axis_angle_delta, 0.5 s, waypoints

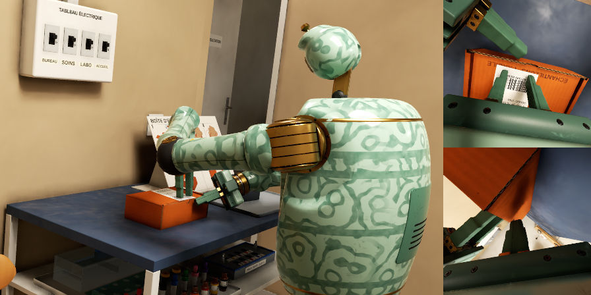R 457 -15 948, 44 83 -35, -62 -1 -79, 0. L 506 -6 963, -14 0 -99, 0 100 0, 34. Base. Camera -373 1201 1317, 53 -84 -14, -83 -55 12

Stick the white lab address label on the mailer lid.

right position: -0.2 -9.4 9.3; rotation: -0.04 -1.00 -0.06 3.2; gripper: 8.0
left position: 1.0 5.1 7.5; rotation: 0.32 -0.95 0.06 1.1; gripper: 6.5
base: 0.0 0.0 0.0
